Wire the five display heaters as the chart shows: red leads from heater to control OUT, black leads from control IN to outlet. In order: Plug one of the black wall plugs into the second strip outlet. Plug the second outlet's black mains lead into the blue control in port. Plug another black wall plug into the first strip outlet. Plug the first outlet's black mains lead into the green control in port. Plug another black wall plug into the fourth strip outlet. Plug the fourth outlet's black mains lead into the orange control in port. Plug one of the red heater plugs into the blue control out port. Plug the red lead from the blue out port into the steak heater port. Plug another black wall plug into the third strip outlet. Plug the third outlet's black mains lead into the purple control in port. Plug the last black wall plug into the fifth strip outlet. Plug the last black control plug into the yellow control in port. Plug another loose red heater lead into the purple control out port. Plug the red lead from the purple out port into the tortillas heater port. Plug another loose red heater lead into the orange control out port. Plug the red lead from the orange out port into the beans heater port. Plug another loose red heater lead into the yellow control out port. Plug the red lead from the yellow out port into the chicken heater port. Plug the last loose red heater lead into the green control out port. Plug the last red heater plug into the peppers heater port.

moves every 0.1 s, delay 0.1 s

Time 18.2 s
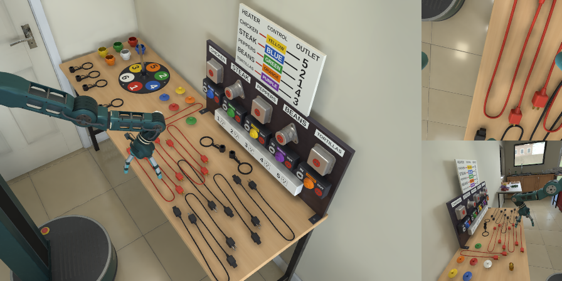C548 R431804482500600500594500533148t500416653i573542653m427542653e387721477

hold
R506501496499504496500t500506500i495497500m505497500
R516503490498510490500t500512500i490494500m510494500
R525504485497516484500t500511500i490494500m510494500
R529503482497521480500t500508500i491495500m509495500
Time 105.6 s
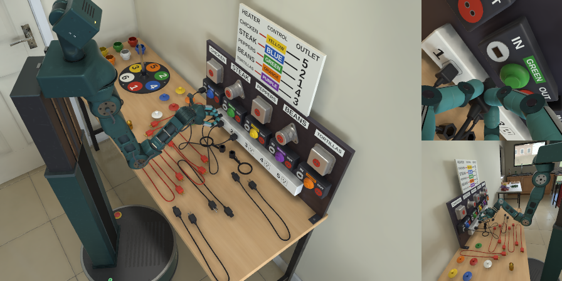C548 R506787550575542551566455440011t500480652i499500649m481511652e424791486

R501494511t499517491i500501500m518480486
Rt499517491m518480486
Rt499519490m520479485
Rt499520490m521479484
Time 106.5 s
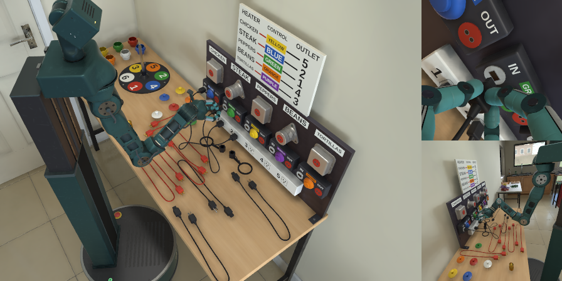C548 R507785554574541554568455442011t500480652i500500649m481511652e427790488

R507500505t499520490m520479484
R506500504t499520490m520479485
R506500504t499519490m520479485
R507500505t499519490m520479485
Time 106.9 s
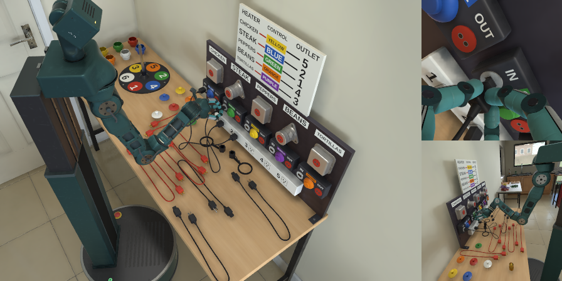C548 R510785555573541554568455442011t500480652i500500649m481511652e429789489

R508500505t499520490m520479485
R507501504t499521489i498499499m522478483
R506501504t499522488i497499498m524477481
R504501503t499524486i494497496m525476479
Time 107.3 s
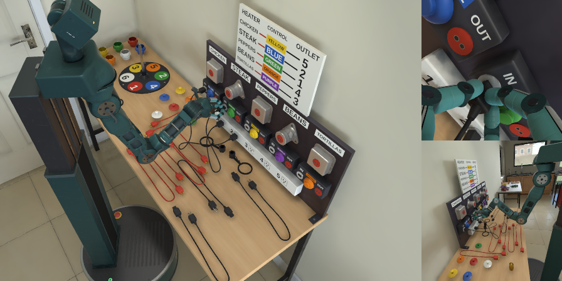C548 R511785557573542554568455442011t500480652i500500649m481511651e431788490

Rt498524486i495498497m525476479
Rt498524486i496498498m525476479
Rt499519491i497499499m522484486
R502500501t500506498i499500500m507493497
R501500500t500499500i501500500m500500501
R501501500500500500500t500499500i501501500m499500500
R501501500t500499500i502501500m499501500
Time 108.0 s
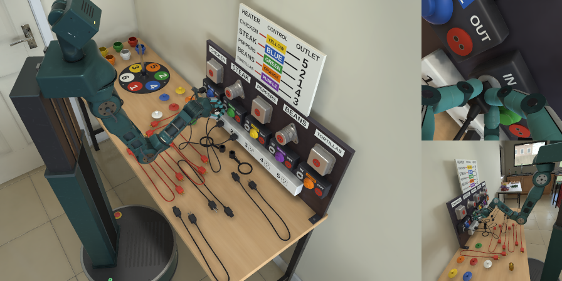C548 R511785557573541554568455442014t500478652i500500649m480512652e431788490

Rt500498499i503502500m499501499
Rt500495500i508504501m496503500
Rt500493500i514508502m494503500
Rt500495501i518510503
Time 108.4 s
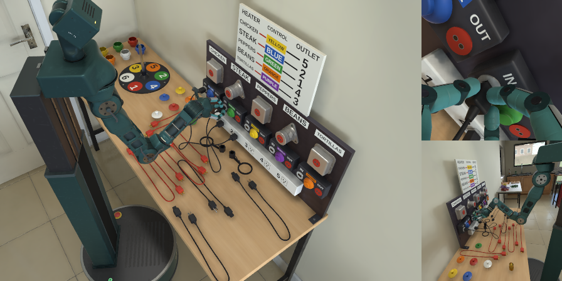C548 R512785557573542554568455442020t500475651i504502649m478513652e431788490

Rt500499501i514508503m499501501
R498501499t500503501i509505502m502499501
R494503496500500499500t500503500m503498500
R489506492500500498500
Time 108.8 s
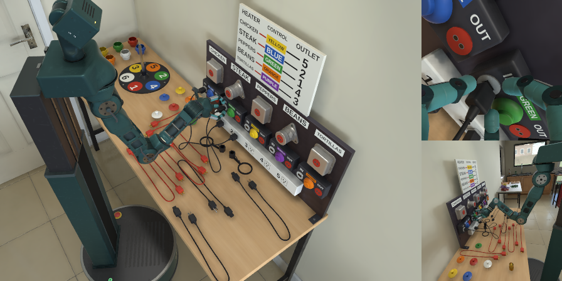C548 R511786556573542554568455442037t500473653i521512652m475515653e430789489

R487507490501500498500
R488507491501501498500t500502500i499500500m502499500
R493505495t500503499i497498499m503498499
Rt500506498i492495497m507496497
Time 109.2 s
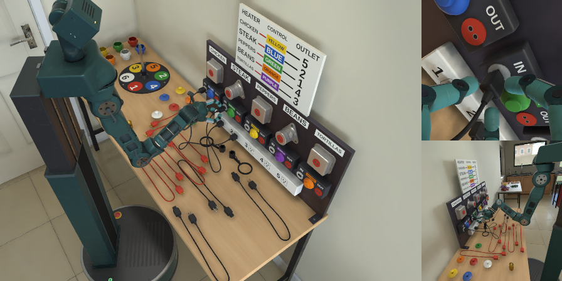C548 R506788553575539554566454441035t500474652i522513652m477513652e424791486

R501500501t500500501i501500500m501499500
Rt500500501i500500501m500500501
Rt500505501i497498502m503498502
Rt500505500i493496501m508495501
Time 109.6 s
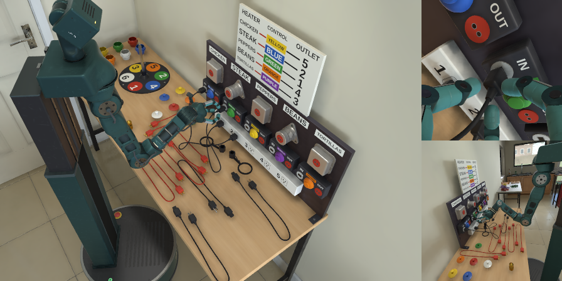C548 R506789553575539554566454441029t500477653i519511652m480512652e423791485

Rt500505500i496497500m504498500
Rt500505500i496498500m505497500
Rt500504499i496498498m504498498
Rt500502500i498499500m502499500
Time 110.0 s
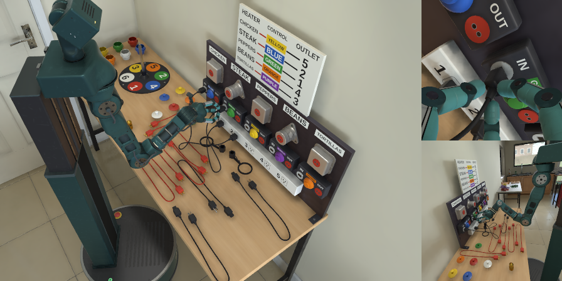C548 R506789553575539554566454441015t500484653i513508653m486508653e423791486

Rt500502499i497498499m503498499
Rt500505498i493496497m506496497
R504499503t500501500i501500500m501500500
R509498506t500499501i502501501
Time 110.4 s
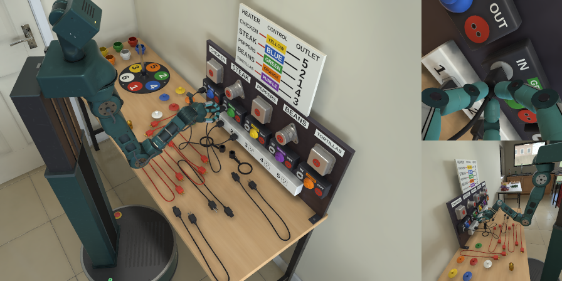C548 R506789553575539554566454441008t500487652i510506651m489507652e424791486

R511498508i504502502
R512499509m500500501
R512500510
R513500511i499500500
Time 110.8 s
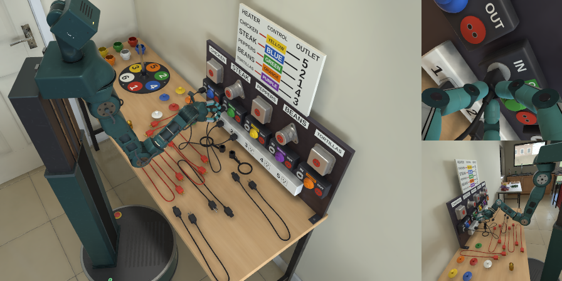C548 R507788553575540553566454441012t500486652i512507653m487507651e426790487

R513499511m501499502
Rt500502499i497498498m502499500
R513498511t500505498i493496496m506497498
R512498510
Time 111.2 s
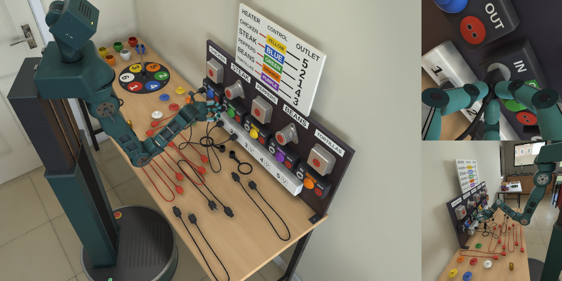C548 R508788553575541553567454441011t500486652i511506652m487508651e427790487

R510499508
R507501505t500505498
hold
R507501505
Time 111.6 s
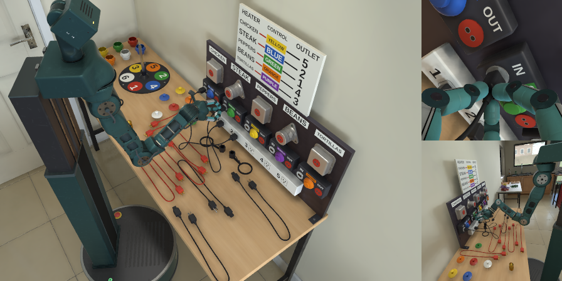C548 R508788554575540553566454441009t500487652i508505650m487507651e426790487

hold
hold
R502500501t500503498i498499499m504498499
R497497497t500496500i505503501m498501501
R494491495t500487501i514508503m490506501
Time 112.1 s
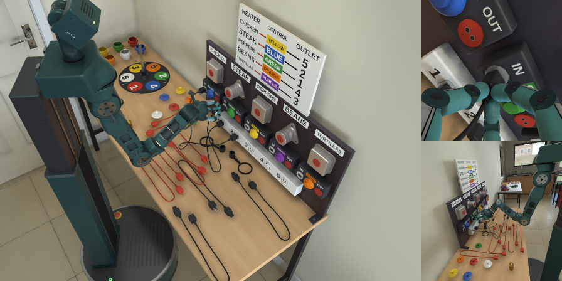C548 R508787554575539553566454441007t500487651i507504650m488507651e426790487

R490485493t500485501i516509502m488507501
R487480491500500500500i512507501
R486481490
R492488494
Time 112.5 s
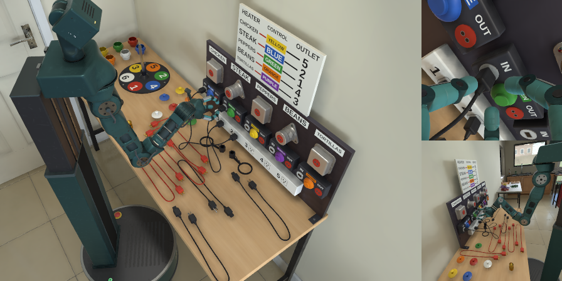C548 R503780550575539553566454441039t500472652i524514652m476514652e425790486

hold
hold
R500500500
hold
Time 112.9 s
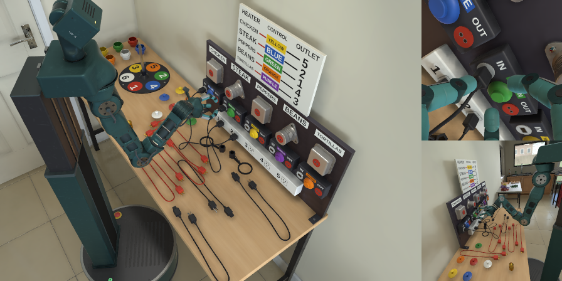C548 R502779550575539553566454441040t500472652i525514652m475514652e425790486

B499500495
B496500486
B493500474
B491500465
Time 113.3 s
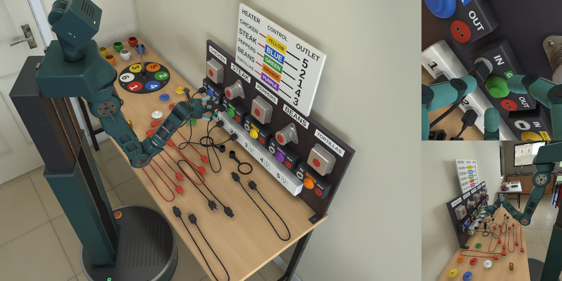C548 R503779547576539551565454439040t500472652i525514652m475514652e425790486

R499499499 B489500455
R500500499 B486501447
R500500499 B484501439
B482501434
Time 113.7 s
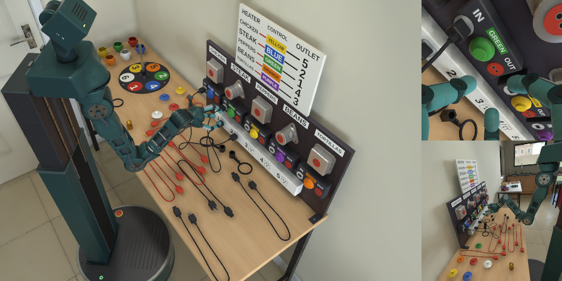C548 R507779529583539540555454431040t500472652i525514652m475514652e421790480

B481501428
R500500499 B480501423
B479502420
B479502419
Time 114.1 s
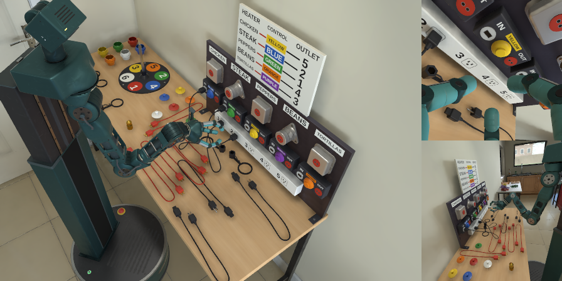C548 R507779498590539518536454419040t500472652i525514652m475514652e411790472

B479502419
B479502421
B480502423
B481502428
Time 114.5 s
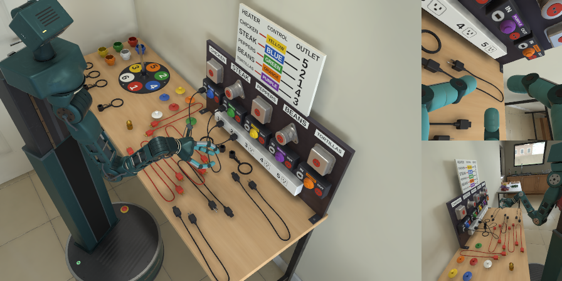C548 R501779472592539499519454413040t500472652i525514652m475514652e403790467

B482501432
B484501439
R500500501 B486501445
R501500501 B488501453
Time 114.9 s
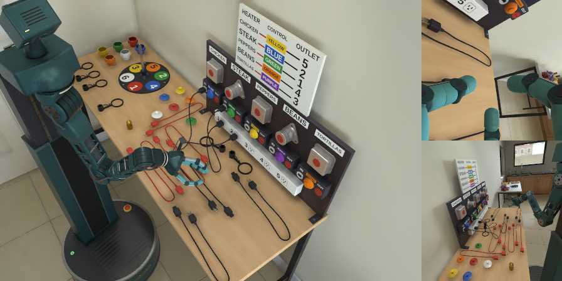C548 R489779448590539479500454411040t500472652i525514652m475514652e391790464

B490501463
B493501473
B496501483
R501500501 B500501492
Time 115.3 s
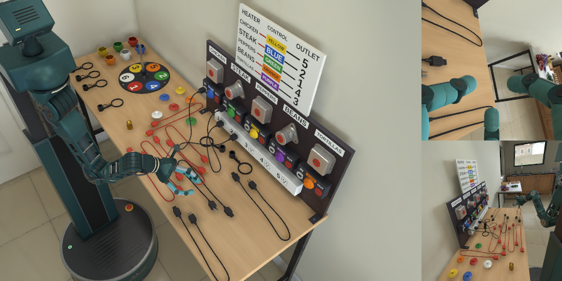C548 R483779440588539472492454412040t500472652i525514652m475514652e387790464

B509501498
B525501499
B540500497
B549500494
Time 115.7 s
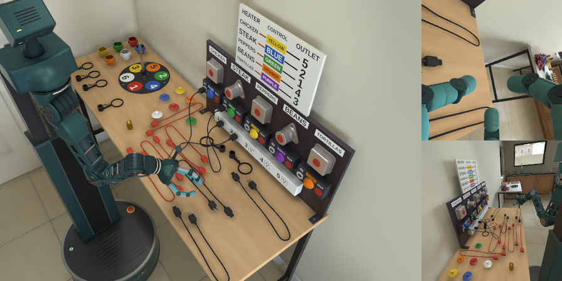C548 R489778435588539472492453412040t500472652i525514652m475514652e393790457

B550500495
B544500497
B530500497
B514500498
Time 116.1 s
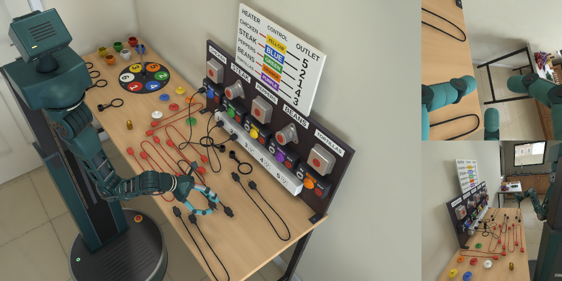C548 R503779418587540472492454411040t500472652i525514652m475514652e405790443

B508500504
B515500517
B529501531
R505503497 B542501541
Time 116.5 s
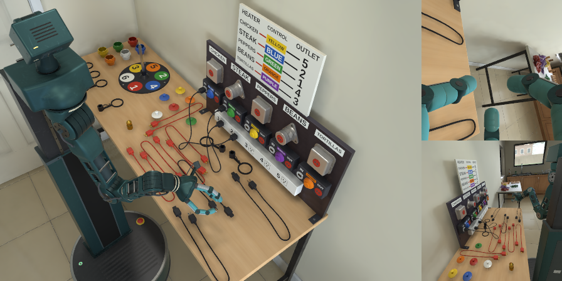C548 R505778421589538474494453412040t500472652i525514652m475514652e408790441

B552502548
B559503555
B563503560
B565503562
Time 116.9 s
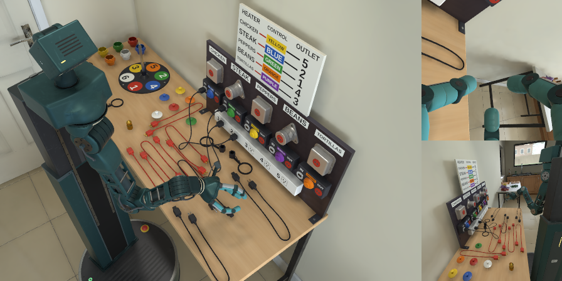C548 R529779424591539488508454412040t500472652i525514652m475514652e426790432

B564503562
R501501500 B561503560
B555503554
B546502546
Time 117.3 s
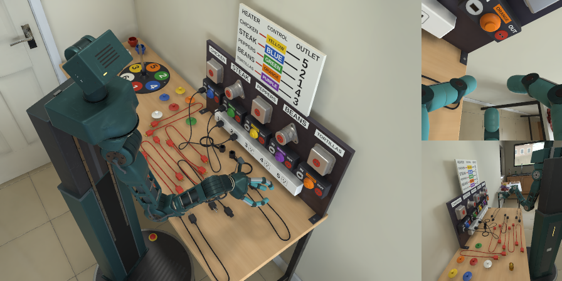C548 R556779435592539507526454415040t500472652i525514652m475514652e457790421

B536502534
B524501523
R497498500 B512501511
R498499499
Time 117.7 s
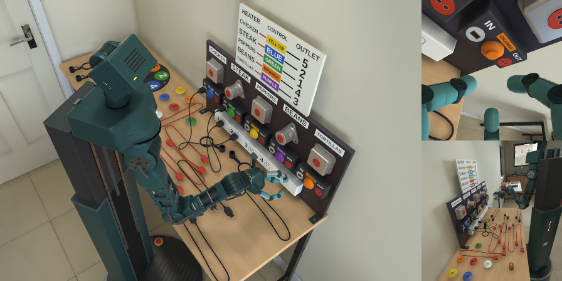C548 R566779441591539513532454417040t500472652i525514652m475514652e467790420

hold
hold
R500500500
hold
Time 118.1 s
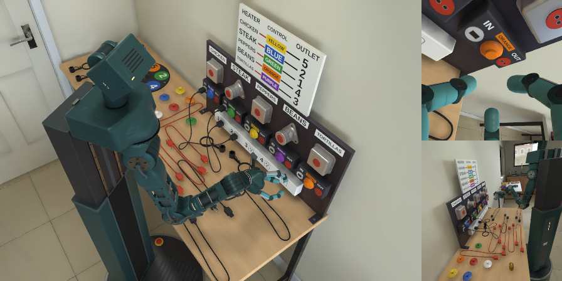C548 R565779441591539513532454417040t500472652i525514652m475514652e468790419

hold
hold
hold
R500510506505497507500t500498500i502501500m498501500 B500500500
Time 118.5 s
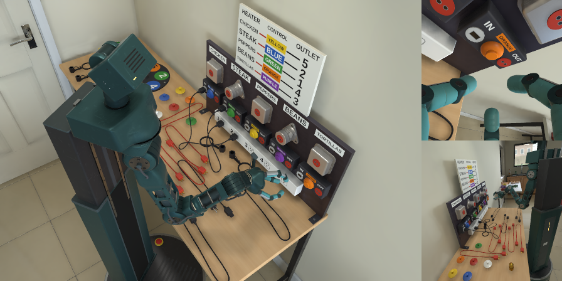C548 R565779441591539513532454417040t500472652i525514652m475514652e468790419

R500522513510493515500
R500530516514491522500t500498500
R499533517516490526500
R497531517517491527500
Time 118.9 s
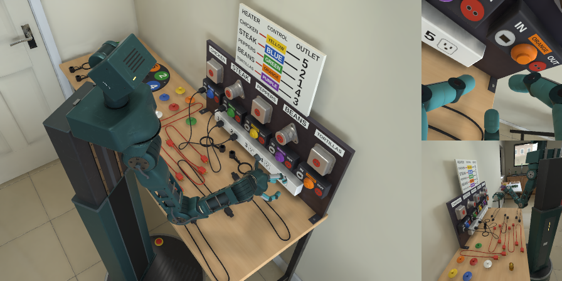C548 R564791448574559533552482416044t500469652i526515652m474515652e475788418

R495529516517492527500
R493526515516493528500
R492524515516494528500
R493522514516496529500
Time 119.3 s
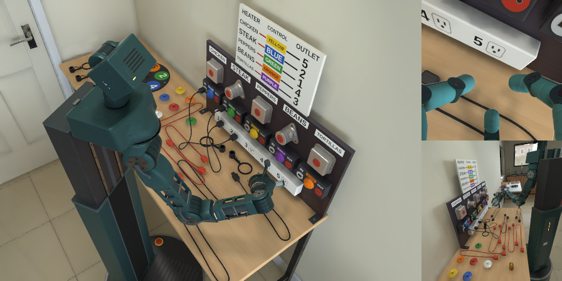C548 R561803455541572555558525423045t500469652i527515652m474515652e484784416

R493522514515497529500
R493520516513498530500
R494519519512499530500
R496518522511501530500
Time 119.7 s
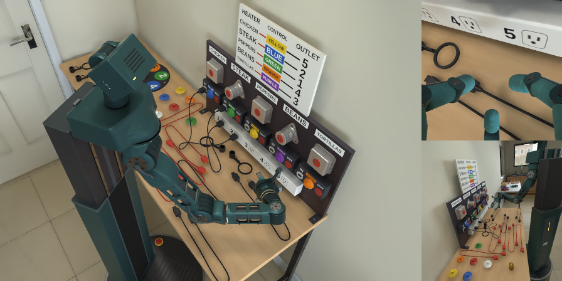C548 R557810462511571569544559432045t500469652i527515652m474515652e491781416

R498517524509503528500
R499515521505504523500
R499512516502503517500
R499507509501502509500
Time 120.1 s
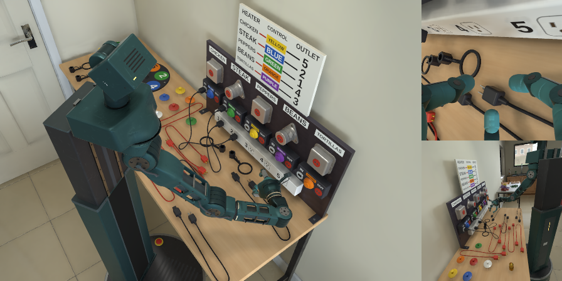C548 R555817472487562577513578439045t500469652i527515652m474515652e503772418

hold
hold
R500500500
R500501499499501500500t500497500i502501500m498501500
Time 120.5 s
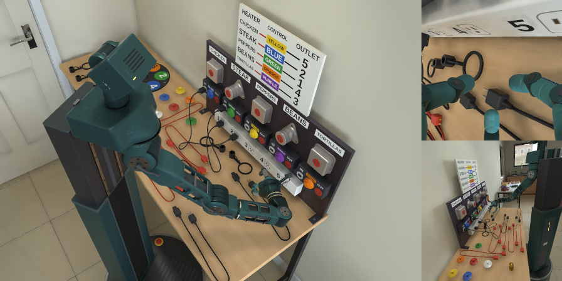C548 R555818473486562578511579439045t500469652i527515652m474515652e504772419

R497507494495506499500
R493512488491512499500t500498500m498501500
R491516488492512499500
R495521493496507499500
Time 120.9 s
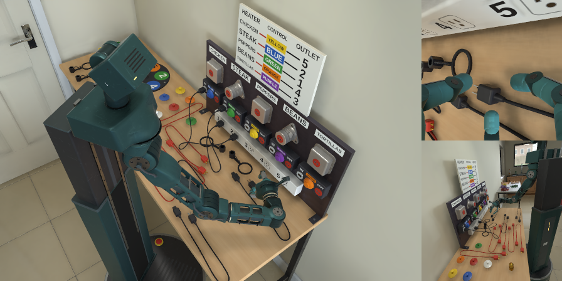C548 R553823469497569572503572431049t500467653i528516652m472516652e492780418

R497521502
R494513512
R489505519
R486502521
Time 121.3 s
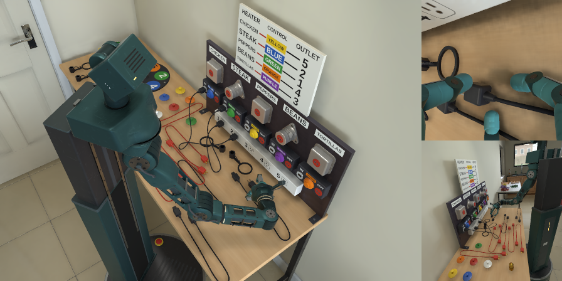C548 R551828472498570572502572430048t500467653i528516652m472516652e489782419

R486502519i501501501
R491503513m498501501
R495503508t500505500i497498501m503498501
hold
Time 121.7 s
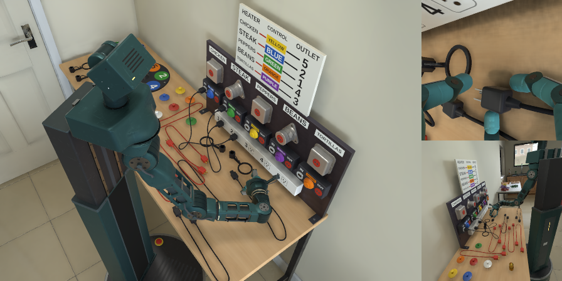C548 R547828478499570572502572430047t500467653i527516652m473516652e485784421

Rt500505500i496498500m503498500
Rt500505500i496498500m504498500
Rt500505500i496498500m504498500
Rt500505500i501500500m499500500
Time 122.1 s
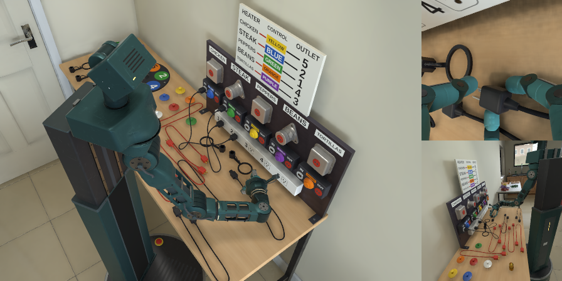C548 R547829478498570572502572430035t500474653i523513652m477513652e485784422

Rt500505500
Rt500505500m498501500
Rt500505500
Rt500505500
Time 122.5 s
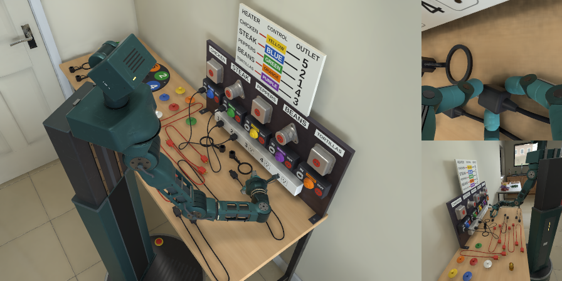C548 R547829478498570572502572430031t500481653i523513652m478513652e485784422

Rt500501500
Rt500504498i496498499m504498499
Rt500506497i493496498m507496498
hold
R501500498i494496498m507496498
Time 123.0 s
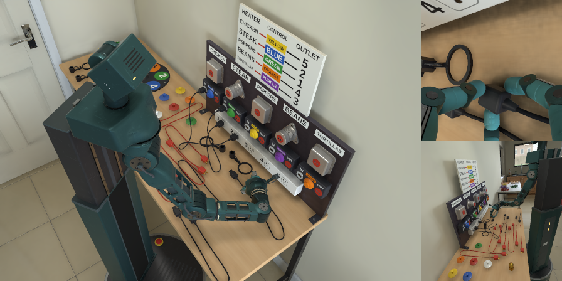C548 R547829478498570572502572430027t500483652i521512652m479512652e485784422

R503497495t500506497i493496497m508496497
R507494489t500507497i492495497m509495496
R511493484t500505498i493496497
R513491481
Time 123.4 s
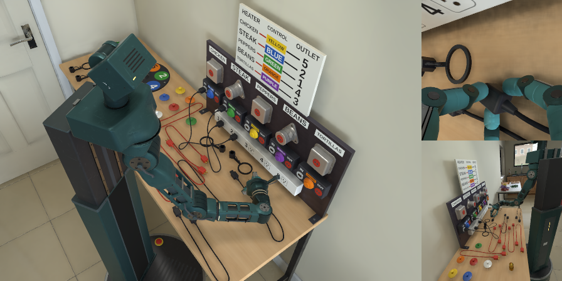C548 R549827475498570572502572430022t500488650i519511651m480512652e487783420

R512487481i493496497
R509487485
R504493493
Rt500503499
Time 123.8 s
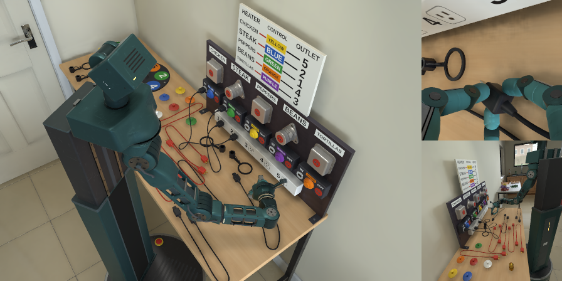C548 R553823469498570572502572431022t500488650i519511651m480512651e490781418

Ri492496497m509495496
hold
hold
R496490504504505498500
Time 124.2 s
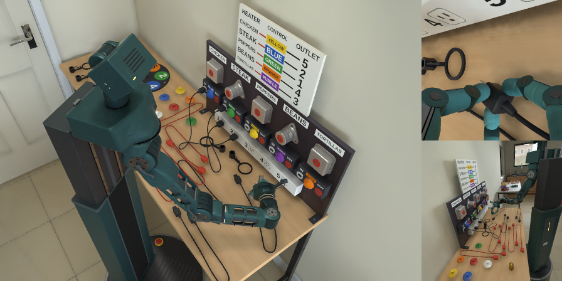C548 R553823468498570572502572430021t500489650i519511651m480512651e490781418

R492480509508509497500t500508495i485491492m517490491
R487473513510514496500t500512493i481489489m521488488
R485469515510517496500i480489489m522488488
R485475515507521498500t500507497i480489489m523487487
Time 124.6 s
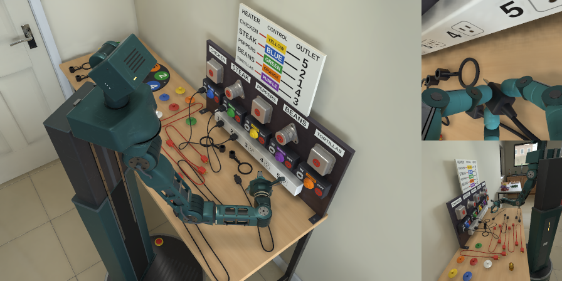C548 R551815472510563577497578437016t500493647i518510650m480511651e479787419

R487484514504523500500i478488487m524486486
R489493511502524501500i477488486m525486484
R491499508500523500500t500506497i476487486m526486484
R492501505499522500500t500507496i475487484m527486483
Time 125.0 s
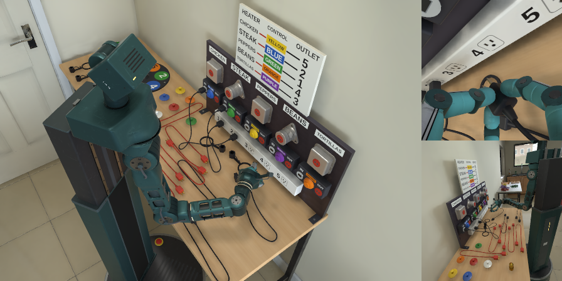C548 R546808477535558574479581446015t500495647i518510650m481511651e456792420

R494501504500521499500i474487484m528486482
R498501504502520499500i474487484m528486482
R501501505503518499500i474488484m528486482
R506500507503518498500t500506496i474488484m528486482
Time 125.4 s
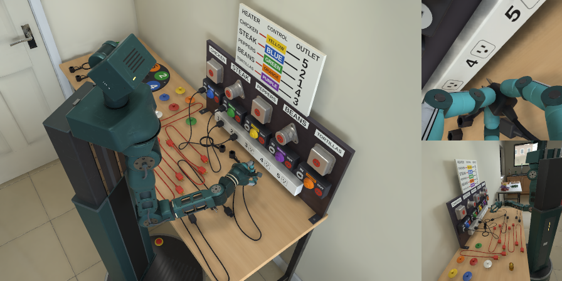C548 R544808479556558559464582455014t500496647i517510650m481511651e442793418

R510501509503518498500i474488484m529486482
R513504512503518499500i474488484m529486482
R514507513502519499500t500506497i473489484m529487482
R512510511501517500500i473489483m529487482
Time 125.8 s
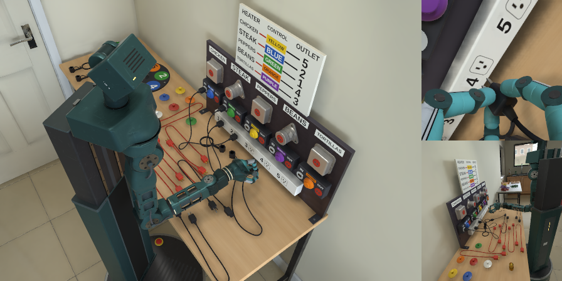C548 R549809484573554543454584471014t500496646i517510650m481511651e445793418

R509513508499514501500t500505497i473489483m529487481
R505509504499508500500i473489483m529487481
R502503501500503500500i473490483m530487481
Ri473490483m530488481
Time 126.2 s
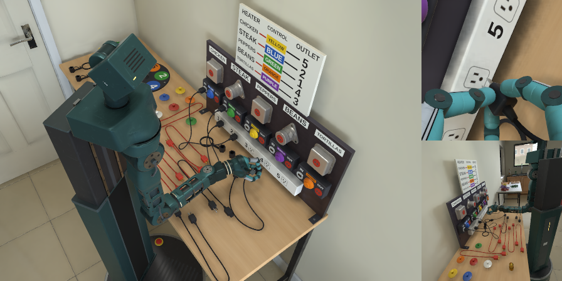C548 R552813486578554530450584479014t500495647i517510650m481511651e449793421

R500499500i472490483m530488481
Rt500505498i472490483m530488481
Rt500504498i472490483m530488481
Ri472490483m531488481
